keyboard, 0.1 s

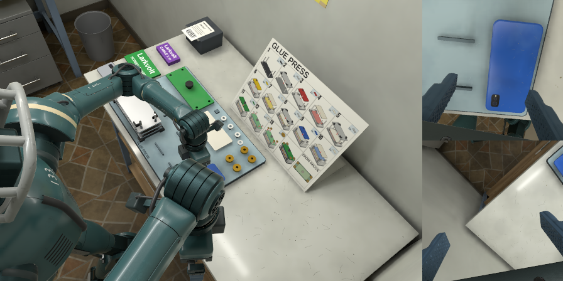R -4 617 195, 0 100 0, -7 0 100, 110. L -13 953 538, 0 100 0, 45 0 -89, 83. Base. Camera 1054, 3 84 55, 100 -4 0

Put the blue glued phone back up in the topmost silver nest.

L> d5 f1 s5 q2
